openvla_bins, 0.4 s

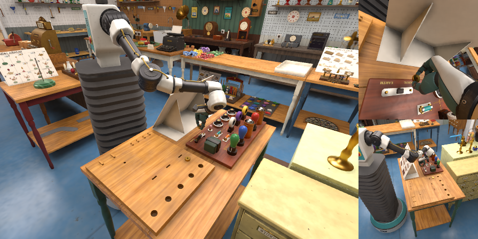R 114 35 1005, -1 86 51, -41 -47 78, 10, tips 15 29 124, 16 63 125, 7 45 63, -10 43 56, -22 42 51. Base. Camera 597, 1 -86 -51

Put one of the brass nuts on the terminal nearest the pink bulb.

142 137 114 128 137 134 0 128 128 128 128 128 128 128 128 128 128 128 128 128 128 128 128 128 128
